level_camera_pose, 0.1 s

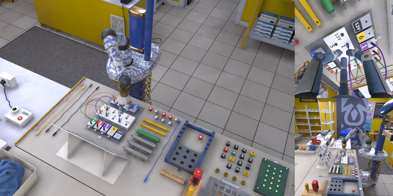R -98 1398 1210, -5 100 -3, -100 -5 -8, 15, tips 0 -15 146, 13 8 147, -13 7 146. Base. Camera 2382, 3 72 69, 100 -4 0
R475850552495600497400495492015t500500500i500500500m500500500 B500500500

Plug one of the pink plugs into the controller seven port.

R472835553498600493402496479015
